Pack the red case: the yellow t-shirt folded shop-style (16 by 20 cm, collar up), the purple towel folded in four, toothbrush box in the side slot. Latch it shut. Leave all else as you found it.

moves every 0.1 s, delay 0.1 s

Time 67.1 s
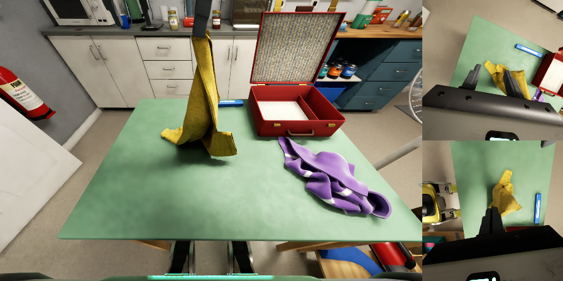C549 R494517327475597495483501598002e565488293 L458517349494594533599500517050e413481280 E500549

hold
R500496500500503499500 L499496499500501500500
R501492500500506498500 L498493498500503500500
R501487500501510498500 L497489497500505499500
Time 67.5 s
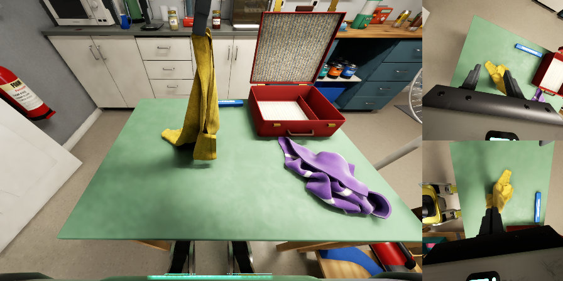C549 R494516327476597495486501599002e565487293 L457515349494594534599501516050e413481279 E500549

R501483500501513497500 L497487496500506499500
R502481500500515496500 L497487496500508500500
R502482500500517496500 L496488496501509500500
R502486500501518497500e492487489 L495493495501508500500
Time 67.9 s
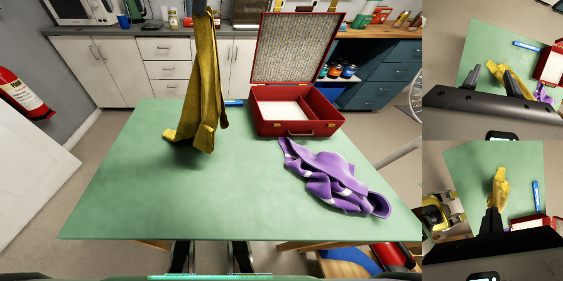C549 R495508327481598501510501600002e561481289 L456509347499594535600500503050e411481277 E500549

R502489500501518498500e495488490 L494498495502508499500
R502491500500518499500e496491492 L494500496503509499500
R501493500500518500500 L493502496503508499500
R502493501500518500500 L493503496503508499500
